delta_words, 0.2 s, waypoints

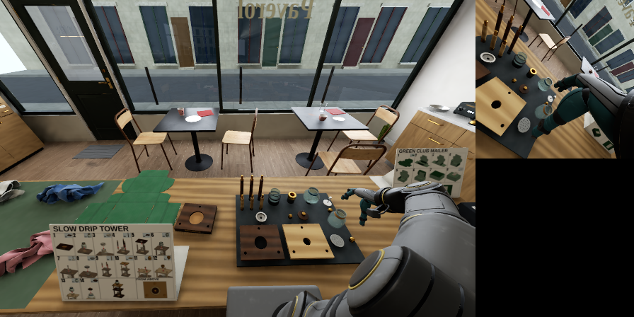R 391 464 319, 0 100 0, -1 0 100, 81, tips 13 -10 103, 20 89 104, 5 89 105. Base. Head -1 38. Camera 1575, 0 61 79, 100 0 0

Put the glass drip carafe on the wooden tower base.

R right 7 up 1 away 8 ccw 1 close 3t500504501i500493501m500495500 B500500500
